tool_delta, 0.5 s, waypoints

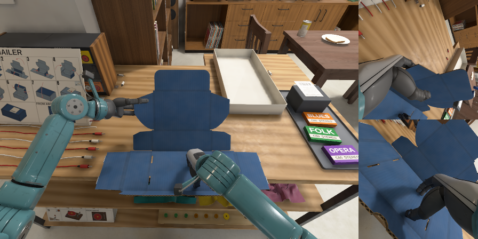R 47 537 276, -1 100 -2, -17 1 99, 59, tips 18 9 124, 21 83 125, 4 83 124. L -121 399 459, 95 9 29, 23 -83 -51, 61, tips 15 -9 125, 21 -84 125, 4 -86 125. Base. Head 0 46. Camera 554, 0 72 70, 100 0 0

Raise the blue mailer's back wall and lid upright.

R499497511504500500504t497500500i500502501m500506502 L421558491491480570498t500500500i500500500m500505499 B500500500 E500500
